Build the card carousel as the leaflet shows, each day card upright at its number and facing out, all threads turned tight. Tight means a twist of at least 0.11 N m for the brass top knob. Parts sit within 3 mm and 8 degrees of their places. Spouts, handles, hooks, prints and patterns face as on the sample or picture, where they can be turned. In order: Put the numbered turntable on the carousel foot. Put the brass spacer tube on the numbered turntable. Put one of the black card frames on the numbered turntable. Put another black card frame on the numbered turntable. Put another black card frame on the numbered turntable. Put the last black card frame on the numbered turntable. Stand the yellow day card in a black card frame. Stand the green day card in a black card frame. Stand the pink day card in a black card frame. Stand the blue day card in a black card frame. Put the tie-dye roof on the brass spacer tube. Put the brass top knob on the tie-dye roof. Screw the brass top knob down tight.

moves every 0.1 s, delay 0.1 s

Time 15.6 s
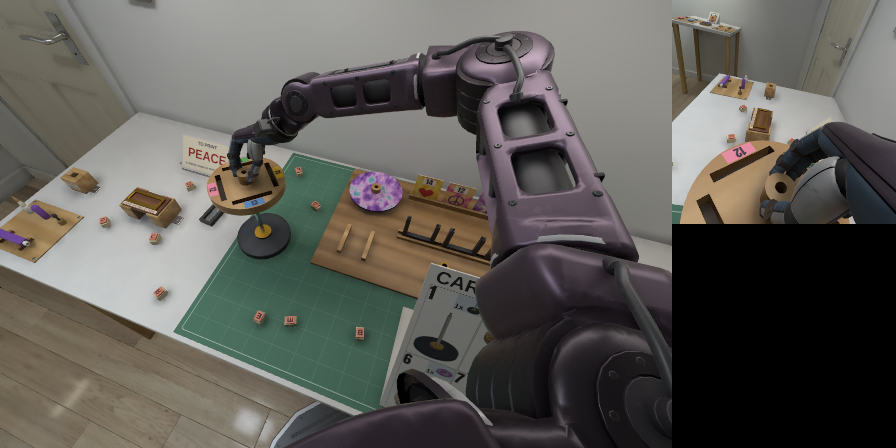C554 R454604355473590465421500562018t514523604i520553605m505555605r492535547l482535543e543546330 E474554

R499501498503496499500
R499500498503497499500
R499500498502497499500
R499500498
R500501499
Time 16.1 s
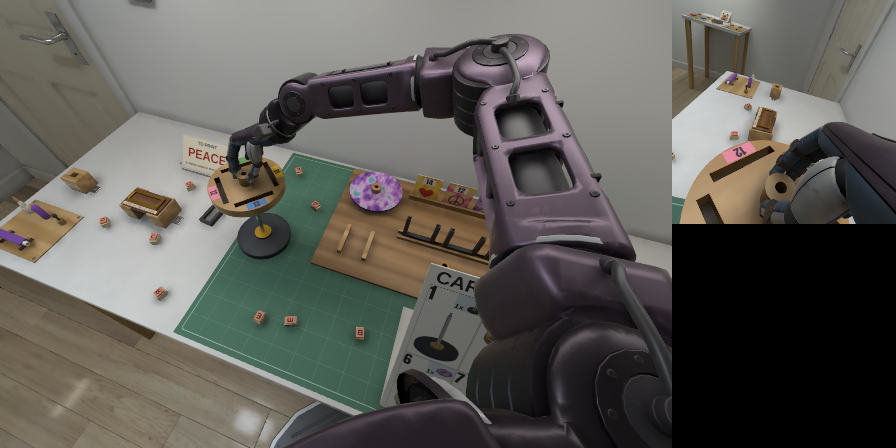C554 R454605355476592468417498556018t514523604i520553605m505555605r492535547l482535543e542547330 E474554

R500501499
R500502499
R499504498
R499507498
R499509498
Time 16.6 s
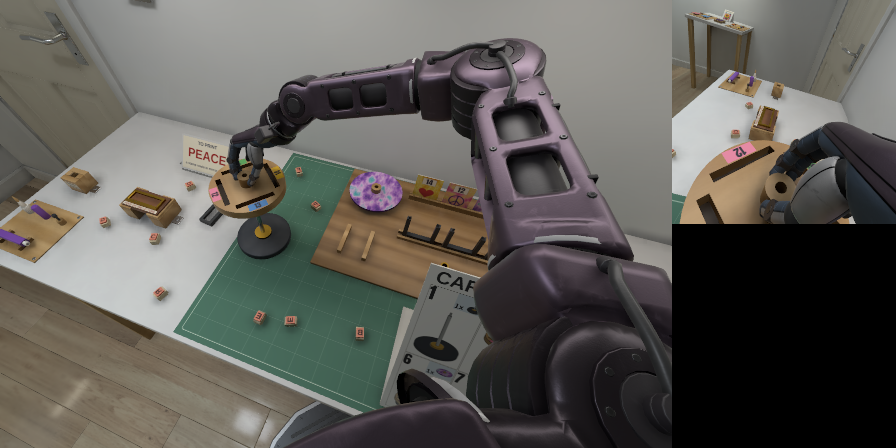C554 R454606355476592468417498556018t514523604i520553605m505555605r492535547l482535543e542548330 E474554

R500509499
hold
hold
hold
R499506498502500500500
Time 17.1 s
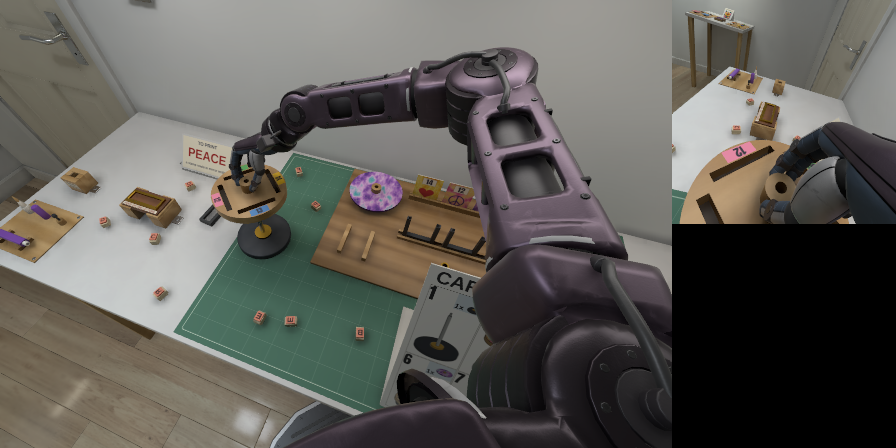C554 R454610355476592468417498556018t514523604i520553605m505555605r492535547l482535543e542550330 E474554

R499515498e497503501
R499529498
R499537499501501500500
R500544498
R500543499
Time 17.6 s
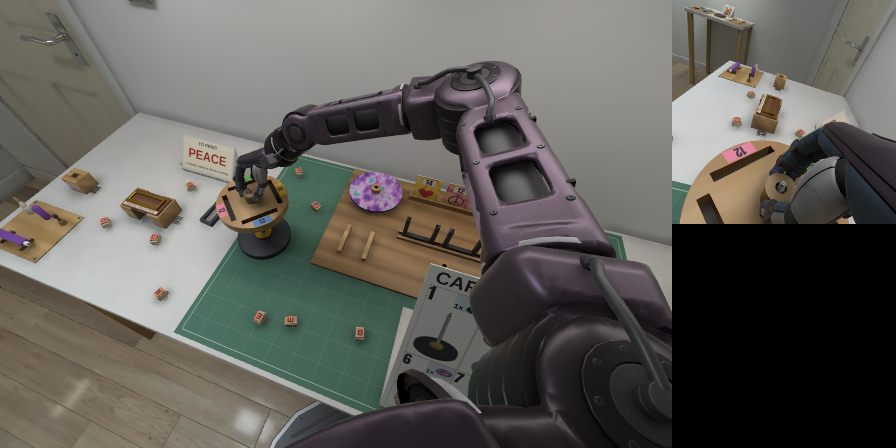C554 R453620355476592470417497556018t514523604i520553605m506555605r492535547l482535543e540555331 E474554

R500543499
R500541499500500500500
R500532498
R500522499e494516497
R500509499
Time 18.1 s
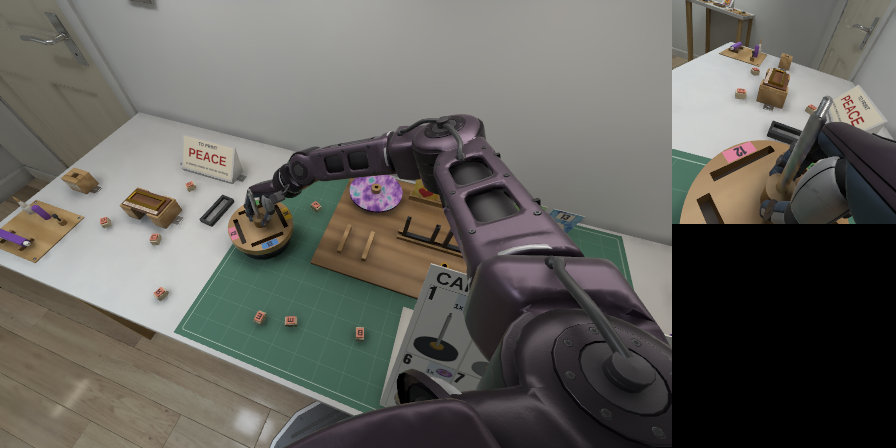C554 R454641355476592469418498556018t513523604i520553605m506555605r492535547l482535543e536571329 E474554

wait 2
R499499499
hold
Rt500513496i499494498m500493497
Rt500501500i500500501m500499500
Rt500498500i500502500m500502500
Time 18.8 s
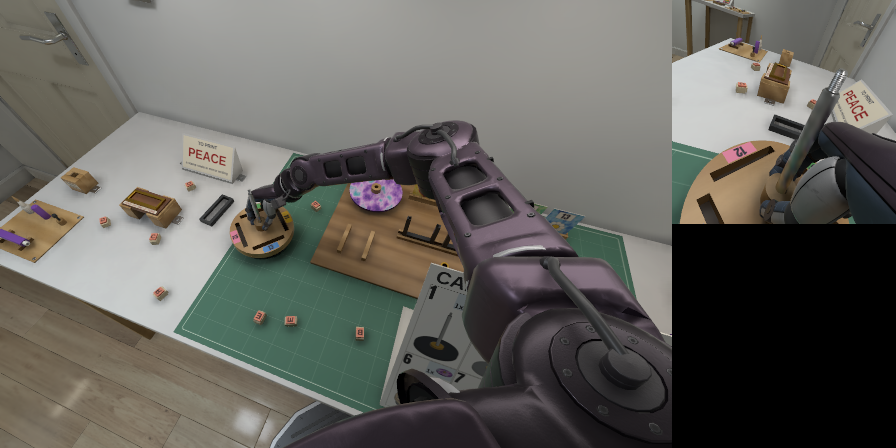C554 R454643355476592470418497557019t513523604i520553605m506555605r492535547l482535543e535572328 E474554

Rt500496500i500504500m500504500
Rt500492499i500510499m500509499r500500501l500500501
Rt500492500i500510500m500508500r500497503l501498502
Rt500496500i500506500m500504500r500499505l500498504
Rr500499504l500499503
